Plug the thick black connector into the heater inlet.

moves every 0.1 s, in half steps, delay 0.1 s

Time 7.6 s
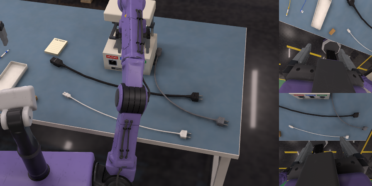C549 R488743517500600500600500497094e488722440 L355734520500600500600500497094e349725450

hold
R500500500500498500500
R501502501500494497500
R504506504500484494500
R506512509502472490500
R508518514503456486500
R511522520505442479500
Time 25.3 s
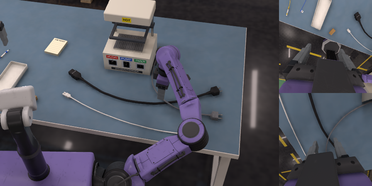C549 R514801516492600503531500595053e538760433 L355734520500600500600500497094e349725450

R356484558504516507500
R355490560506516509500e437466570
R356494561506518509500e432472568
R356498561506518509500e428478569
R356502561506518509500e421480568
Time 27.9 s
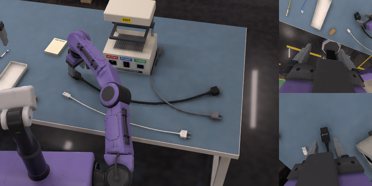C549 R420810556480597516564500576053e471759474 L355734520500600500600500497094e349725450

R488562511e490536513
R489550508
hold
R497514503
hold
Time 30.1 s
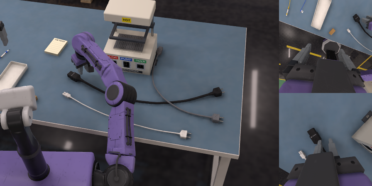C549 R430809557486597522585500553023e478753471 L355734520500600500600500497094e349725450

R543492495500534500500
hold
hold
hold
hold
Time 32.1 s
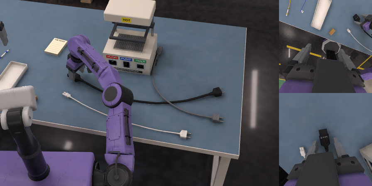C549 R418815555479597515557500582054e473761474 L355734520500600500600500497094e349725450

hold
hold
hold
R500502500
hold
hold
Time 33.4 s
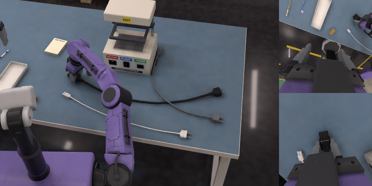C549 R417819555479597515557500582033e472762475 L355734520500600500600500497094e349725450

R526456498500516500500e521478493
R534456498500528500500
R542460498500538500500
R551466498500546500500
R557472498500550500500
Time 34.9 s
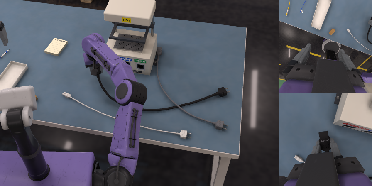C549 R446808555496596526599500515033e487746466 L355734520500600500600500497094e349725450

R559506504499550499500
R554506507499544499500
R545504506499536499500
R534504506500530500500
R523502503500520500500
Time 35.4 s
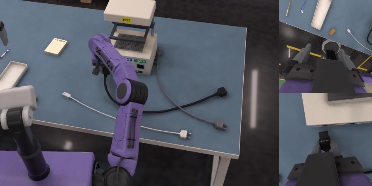C549 R456809556504597526599500486033e487745466 L355734520500600500600500497094e349725450

R513502502
R506500500500506500500
hold
hold
hold
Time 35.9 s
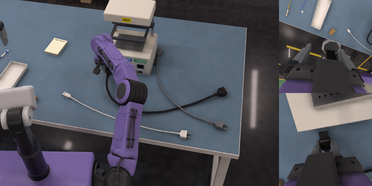C549 R458810557506596526598500479033e487745466 L355734520500600500600500497094e349725450

R500500503500504500500
R500500508
R503502514
R505502520
R507500524
R507498527501502501500
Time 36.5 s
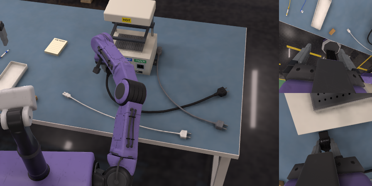C549 R459810559506597525598500478033e485747467 L355734520500600500600500497094e349725450

R507498530
R508500534
R509500538501502499500
R511500540
R511500543
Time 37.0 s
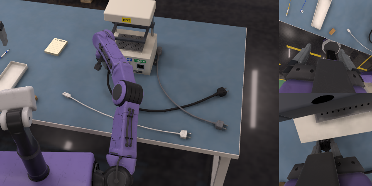C549 R459810563506597524598500478033e481753471 L355734519500600501600500497094e349725450

R512502544
R509502530
R505502511
R501502499
R499502490
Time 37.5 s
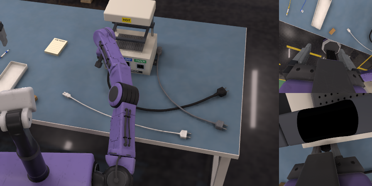C549 R460810565506597523598500478033e479756472 L355734519500600501600500497094e349725450

R499502487e526474483
Re519484488
hold
hold
hold
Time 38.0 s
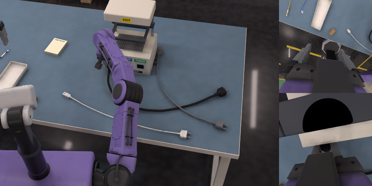C549 R460810565506596526598500478033e483752470 L355734521500600500600500497094e349725450

hold
R499500487500502500510
R499500487500502500509
R497500489 L500496494
hold
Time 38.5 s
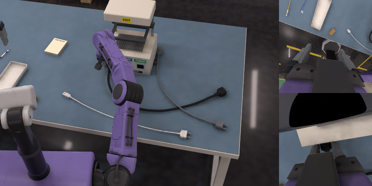C549 R460810563506596526598500478042e483751470 L355734520500600500600500497094e349725450

R499502499
R496504484
R492500463 L500500500
R490498449
R490498446
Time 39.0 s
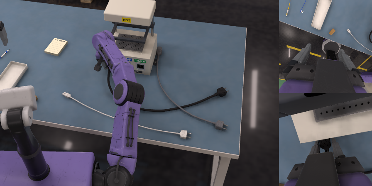C549 R459810560506596526597500477042e485747467 L355734520500600500600500497094e349725450

R491500459
hold
hold
R500500497
L500500500
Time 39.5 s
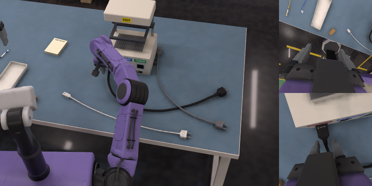C549 R458810554506596526597500477042e488743464 L355734520500600500600500497094e349725450

hold
R500500500500500500460
R500500500500500500460
R500500500500500500460
R500500500500500500485
hold
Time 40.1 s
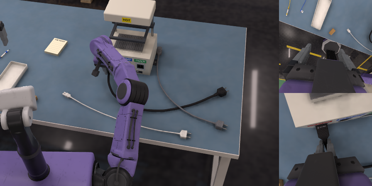C549 R458810554506596526597500477014e488743464 L355734520500600500600500497094e349725450

R498500507
R500500514
R500500523
R499500531
R502500540
R505502543
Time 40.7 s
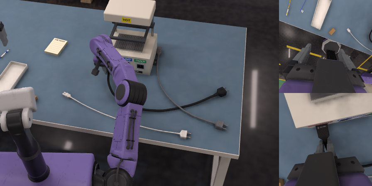C549 R457810555506597524597499477014e486745465 L355734519500600501600500497094e349725450

R505502531
R498508510500500500500
R500510511500500500500 Le508500500
hold
R500510511
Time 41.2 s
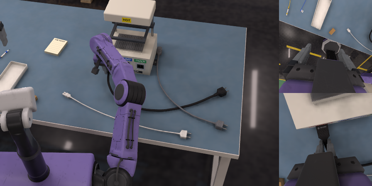C549 R457810555506597522597499477014e485746466 L355734520500600500600500497094e350725450

R500510511500500500500
R500508508
R501508507
R500506506
R501506504
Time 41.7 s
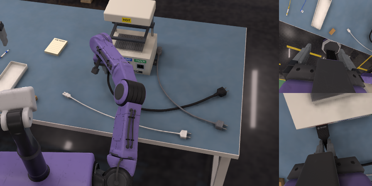C549 R457810555506597521597499477014e485746466 L355734520500600500600500497094e350725450

R500506503
R501504501
R501502499
hold
R501502499504500501500
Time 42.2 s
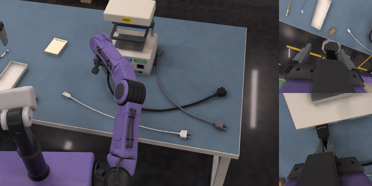C549 R457810555507597522597499477014e485745466 L355734520500600500600500497094e350725450

R503500497508500500500 L500500500
R503500494510500502500
R502500490
hold
R500498489500500500500
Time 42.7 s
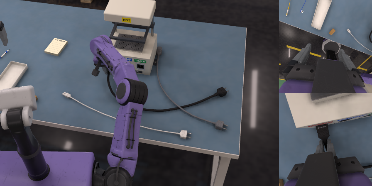C549 R458810555506596527598500478014e487743464 L355734521500600500600500497094e350725450

hold
R499498490
hold
hold
R499498490497500500540
R499498490497500500540
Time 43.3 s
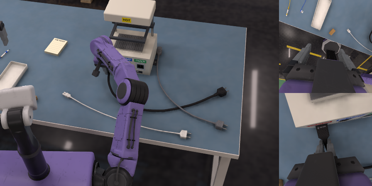C549 R458810554506596527598500478031e488742463 L355734521500600500600500497094e350725450

R500496494500500500524
hold
R501498501
R500482497 L500500500
R499462493
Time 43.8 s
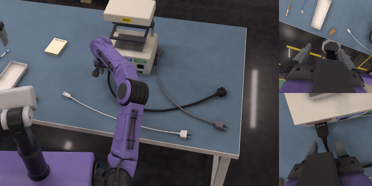C549 R458809553506596526598500478055e488742463 L355734520500600500600500497094e350725450

R496434487
R495412480e502472476
R492392472e502466470
R494388467
R494398467
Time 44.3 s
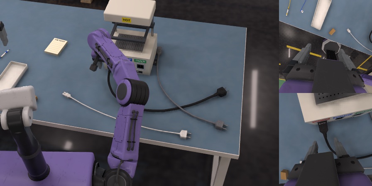C549 R457794550506596527598500478055e488737458 L355734520500600500600500497094e350725450

R495420472
R496450482
hold
hold
hold
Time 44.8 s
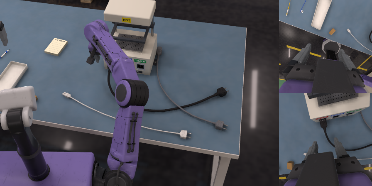C549 R456783546506596527598500478055e488733455 L355734520500600500600500497094e350725450

hold
hold
hold
hold
hold
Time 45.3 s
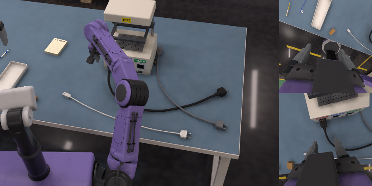C549 R456783546506596527598500478055e487733455 L355734520500600500600500497094e350725450

hold
hold
hold
hold
hold
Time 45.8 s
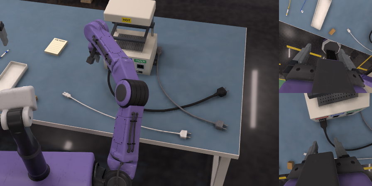C549 R456783546506596527598500478055e487733455 L355734520500600500600500497094e350725450

done
